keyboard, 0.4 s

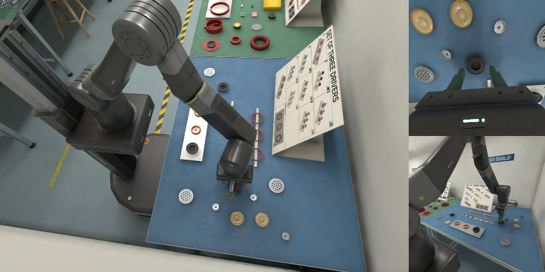R 31 797 240, 0 100 0, -99 0 13, 58. Base. Camera 840, -8 88 47, 100 9 0

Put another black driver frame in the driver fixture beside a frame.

> d1 f8
